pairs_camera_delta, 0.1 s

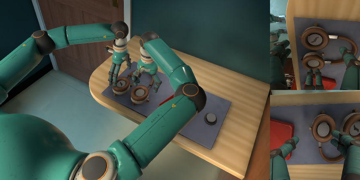R 50 -20 1000, -2 70 71, -85 -38 35, 78, tips 0 -48 146, 12 47 147, -12 47 147. L -64 -73 1044, -1 69 72, 52 -61 60, 120, tips 0 69 146, 12 -68 147, -12 -68 147. Base. Camera 816, 2 -69 -72

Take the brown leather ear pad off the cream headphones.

R: position x=-1 y=+1 z=+1 rotation rx=+0.1 ry=+0.0 rz=+0.0 grip=-1 thumb thumb_x=+0 thumb_y=+0 thumb_z=+0 index index_x=+0 index_y=+1 index_z=+0 middle middle_x=+0 middle_y=+1 middle_z=+0 | L: position x=+3 y=+2 z=+1 rotation rx=+0.5 ry=+0.0 rz=+0.0 grip=-1 thumb thumb_x=+0 thumb_y=+0 thumb_z=+0 index index_x=+0 index_y=+0 index_z=+0 middle middle_x=+0 middle_y=+0 middle_z=+0 | base forward=+0 left=+0 turn_left=+0.0
